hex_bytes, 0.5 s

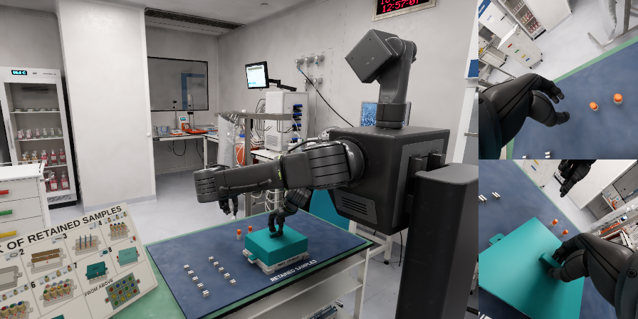R 147 506 970, 3 100 -2, -56 4 83, 15, tips 12 26 105, 20 54 105, 5 53 106, -9 35 49, -18 35 44. L -31 469 1073, 12 99 -2, 73 -10 -67, 24, tips 12 -21 104, 20 -58 105, 5 -58 105, -8 -34 55, -18 -33 49. Base. Camera 1515, 0 22 98, 100 -1 0

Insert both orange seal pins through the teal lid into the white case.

584ADF5C9863866823B218007C47F980082F7FF80082A7F38027FE81E7FB7E68349737FA8A5800800800B0F800800800800800800800800800800800800800800800800800800
